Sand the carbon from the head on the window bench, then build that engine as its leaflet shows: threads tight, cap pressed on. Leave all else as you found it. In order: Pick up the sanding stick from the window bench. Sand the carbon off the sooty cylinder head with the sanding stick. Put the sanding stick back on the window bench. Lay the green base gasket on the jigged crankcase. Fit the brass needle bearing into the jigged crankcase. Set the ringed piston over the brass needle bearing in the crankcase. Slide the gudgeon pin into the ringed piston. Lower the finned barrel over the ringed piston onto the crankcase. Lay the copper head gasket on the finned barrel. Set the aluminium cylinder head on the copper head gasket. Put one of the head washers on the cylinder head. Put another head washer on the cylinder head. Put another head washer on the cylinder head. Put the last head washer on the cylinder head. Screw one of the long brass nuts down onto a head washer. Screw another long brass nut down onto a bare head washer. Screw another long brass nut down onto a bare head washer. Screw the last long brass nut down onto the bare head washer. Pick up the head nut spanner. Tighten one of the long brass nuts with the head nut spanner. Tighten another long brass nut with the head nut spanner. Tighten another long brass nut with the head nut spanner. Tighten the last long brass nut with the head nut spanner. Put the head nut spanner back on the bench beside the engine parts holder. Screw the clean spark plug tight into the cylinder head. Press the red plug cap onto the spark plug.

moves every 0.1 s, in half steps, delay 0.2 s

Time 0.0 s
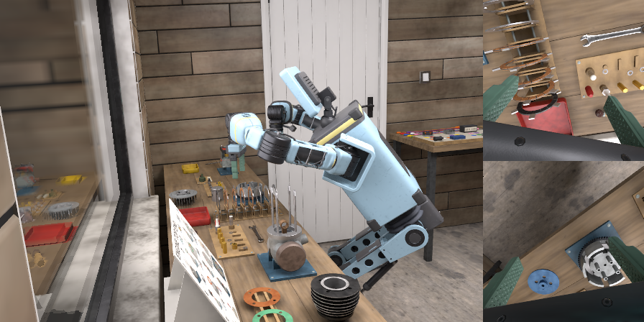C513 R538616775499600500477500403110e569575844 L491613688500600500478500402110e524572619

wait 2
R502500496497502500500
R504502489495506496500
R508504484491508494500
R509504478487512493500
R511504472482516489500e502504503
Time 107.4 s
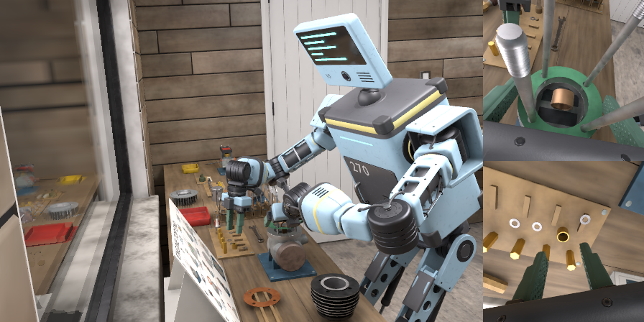C513 R485645620487598489566500425042e528612692 L528629588485562577598499519104e579592482

R502502493500498500496 L500504500
R504506489 L500510500
R504518492 L500512500499500498500
R502528496 L500510500
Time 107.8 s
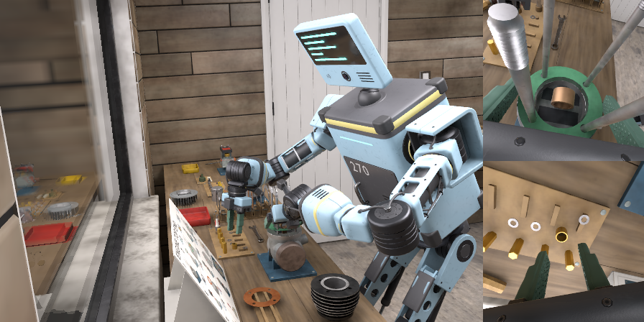C513 R485646619487598488567500425038e528613692 L528630588485562577598500519104e579593482

R500520500
L501502502500500500506
hold
hold
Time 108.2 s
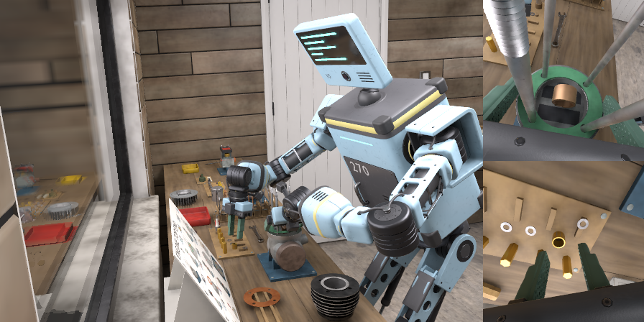C513 R485650619487599488567500425038e529614691 L528632588486562577598499519104e579594482

hold
L502498499
L502486493
L502472486
L505468476
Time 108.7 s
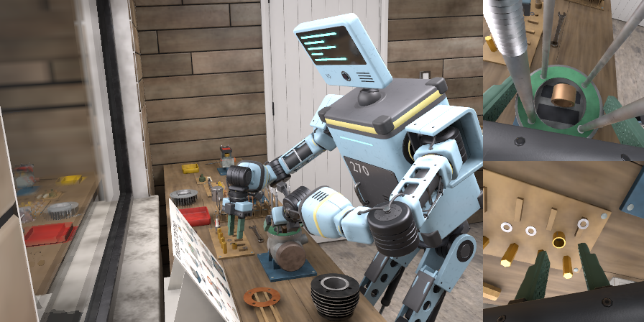C513 R485650619487598488567500425038e529614691 L528632588486562577598499519110e579594482

L507468470
L510472457
L510476447e535478466
L510480450
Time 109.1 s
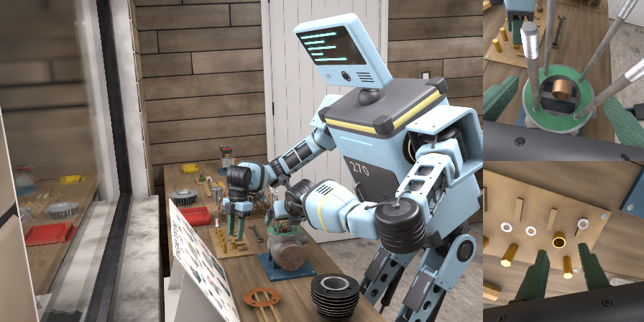C513 R485650619487598488567500425038e529614691 L529625582485562577598499519110e582590479

L508484461
R500502500 L504494479
hold
hold
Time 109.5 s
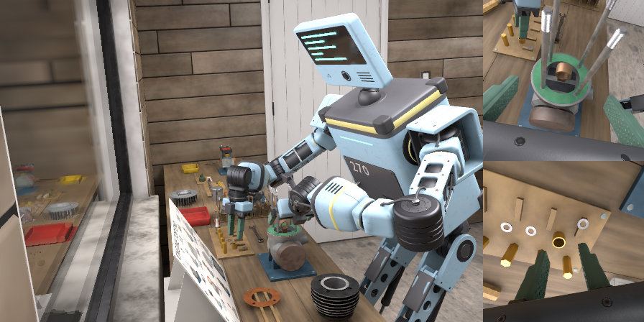C513 R485650619487598488567500425038e529614691 L531621572485562577598499519110e589587472

hold
R494520502500500500492
R491538504498502501500
R494542505
R497532502
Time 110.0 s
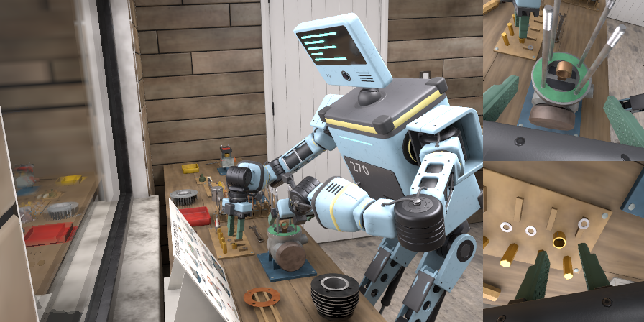C513 R485652619487598488566500425032e530614691 L531621572486562577598499519110e590587472

R500518500
hold
hold
R500500500500500500470
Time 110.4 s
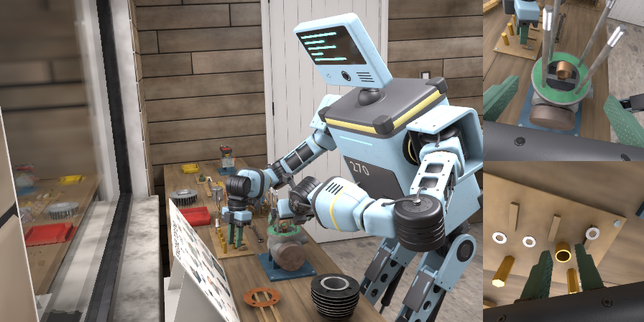C513 R484659619487598488566500425030e532616691 L531621572486562577598499519110e590587472

hold
hold
hold
hold
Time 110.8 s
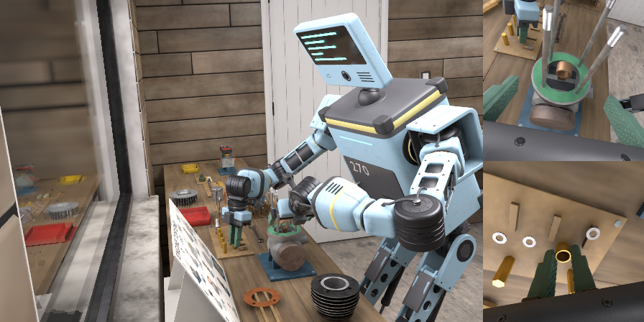C513 R484659619487598488566500425019e532616691 L531621572486562577598499519110e590587472

hold
R503472498495506496500
R511446494488516491500
R524442489474536479500
R541452481459556469500e527512525
R548454481454564460500
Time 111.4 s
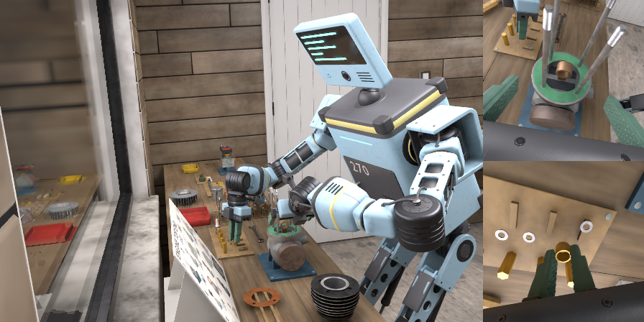C513 R485653619489598484561494421018e531615692 L531621572486562577598499519110e590587472

R547450482455564454500 L500498500
R545450480458560449500
R547450479461558442500
R547450479463554435500
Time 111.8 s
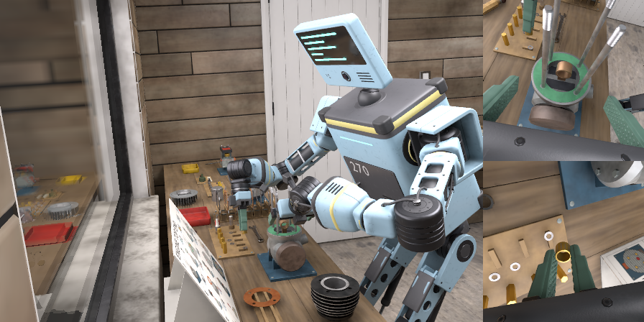C513 R495642615503589455515455412018e539619697 L531621572486562577598499519110e590587472

R548452481465548431500
R551454481467544427500
R554460482472538423500
R552474483475532421500
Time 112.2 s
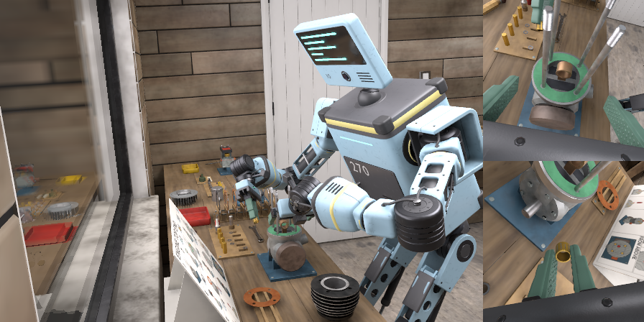C513 R505631611517567428455440433018e548626698 L531621572486562577598499519110e590587472

R551490484475526418500
R548506481477520420500
R541514478481516429500e566532475
R529514468490508457500
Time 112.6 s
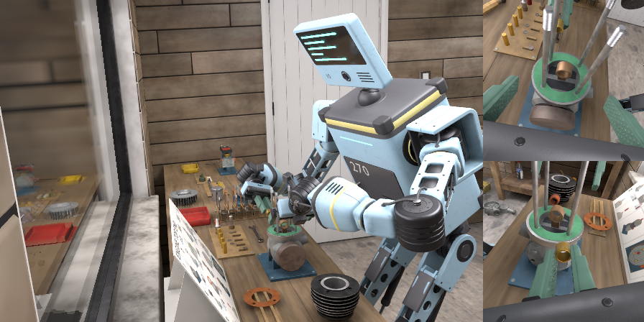C513 R517625607529536411413471460018e561633697 L531621572486562577598499519110e590587472

R517510462496502485500
R506504475
R501500492
hold
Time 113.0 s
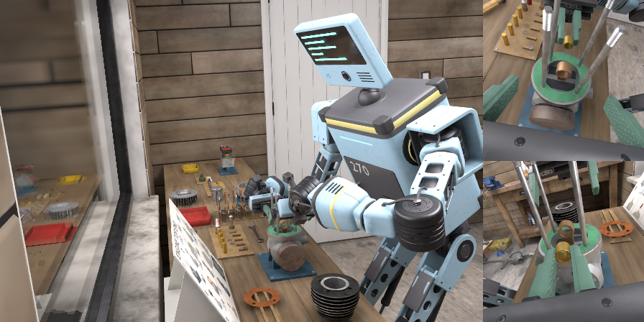C513 R524627601532517407405500467018e570638691 L531621572486562577598499519110e590587472

hold
R502500489
R505500476501500502500
R507500472
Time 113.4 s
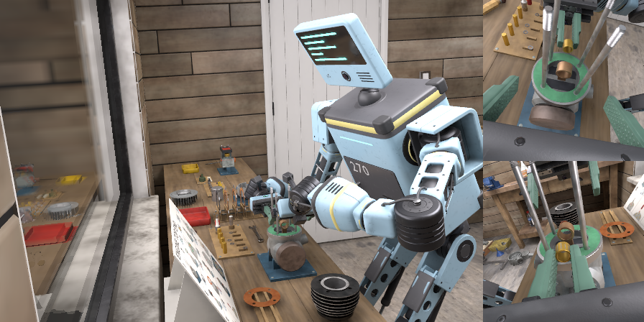C513 R524627600532517407405500468018e570638691 L531621572486562577598499519110e590587472

R506500475501500502500
hold
R500500497
hold
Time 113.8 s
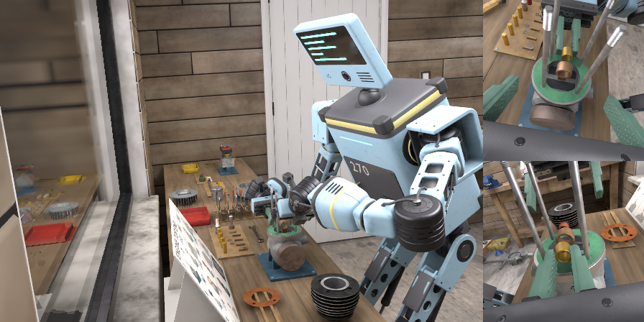C513 R525627594532518407405499467018e569639688 L531621572486562577598499519110e590587472

hold
R500502497
R502502493
R503504490
R503504490
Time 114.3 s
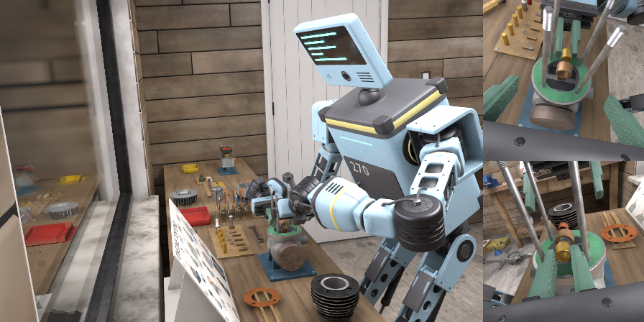C513 R525627594532518407405499467018e569639687 L531621572486562577598499519110e590587472

R503502490
R503500490
R501500492
R500500493
